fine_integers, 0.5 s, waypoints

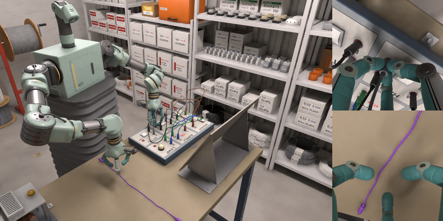R 414 -199 50, 0 0 -100, -30 -95 0, 43, tips 0 -30 133, 26 15 132, -26 15 132. L 389 181 60, 16 -19 -97, -69 68 -25, 6, tips 0 7 144, 11 -7 145, -10 -8 145. Base. Camera 1012 -833 841, -41 76 -50, 88 47 -1
41387,-19868,4995,31040,-4787,18,4321,0,-2952,13290,2579,1505,13243,-2551,1467,13236,38870,18095,6000,-11775,28068,-3714,608,0,712,14367,1078,-742,14514,-1048,-755,14524,0,0,0

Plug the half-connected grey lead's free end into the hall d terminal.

41730,-19817,16,30946,-5343,-21,2614,0,-2129,13288,1823,1054,13242,-1784,1069,13236,38444,18538,8612,-11848,28163,-3586,1439,0,1242,14369,1454,-955,14506,-1438,-967,14504,16,-4,-4
